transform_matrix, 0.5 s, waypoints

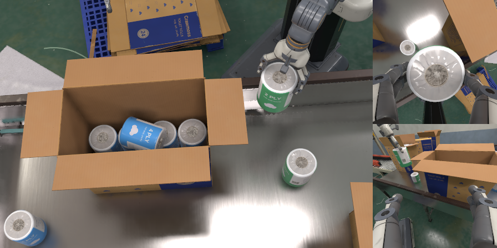R 644 -281 467, 31 86 -40, 93 -36 -4, 126, tips 0 -75 146, 12 74 147, -12 74 147. L 568 260 457, 24 -2 -97, 23 -97 8, 98, tips 0 61 146, 12 -54 147, -12 -55 147. Camera 1153 542 1580, -25 -32 -91, -67 73 -7
right matrix: 0.172 0.934 0.313 0.644 0.363 -0.355 0.862 -0.281 0.916 -0.035 -0.400 0.467; gripper: 0.126; thumb: 0.000 -0.075 0.146; index: 0.012 0.074 0.147; middle: -0.012 0.074 0.147
left matrix: 0.943 0.227 0.243 0.568 0.239 -0.971 -0.022 0.260 0.231 0.079 -0.970 0.457; gripper: 0.098; thumb: 0.000 0.061 0.146; index: 0.012 -0.054 0.147; middle: -0.012 -0.055 0.147

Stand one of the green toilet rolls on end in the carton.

right matrix: 0.173 0.934 0.313 0.644 0.363 -0.356 0.861 -0.281 0.916 -0.035 -0.400 0.467
left matrix: 0.940 0.238 0.244 0.623 0.262 -0.963 -0.070 0.215 0.218 0.130 -0.967 0.557; gripper: 0.084; thumb: 0.000 0.040 0.147; index: 0.012 -0.033 0.147; middle: -0.012 -0.035 0.147
